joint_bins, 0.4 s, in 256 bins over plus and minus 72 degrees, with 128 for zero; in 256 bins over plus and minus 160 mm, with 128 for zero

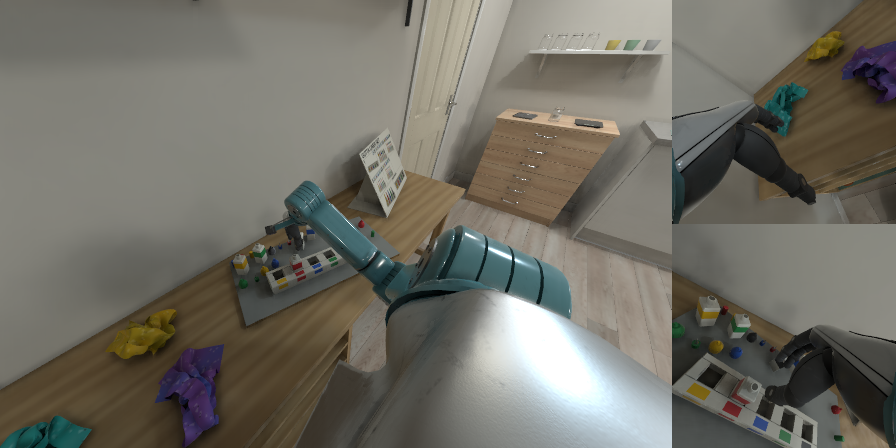R joints 18 32 11 115 13 -98 31, 469 -448 916, -1 0 -100, 81 -58 0, 41, tips 15 19 124, 24 75 125, 7 75 125. L joints 12 9 -17 144 0 -114 19, 374 179 914, -6 0 -100, -100 0 6, 96, tips 15 12 123, 21 -106 124, 4 -106 125. Torso joints 302. Base. Head -60 38. Camera 113 -74 1370, 39 -68 -61, -87 -50 0

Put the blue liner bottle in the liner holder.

141 133 131 96 125 142 127 109 128 128 128 128 128 128 128 128 128 128 128 128 128 128 128 128 255 128 128 128 128 128 128 128 128 128 128 128 128 128 128 128
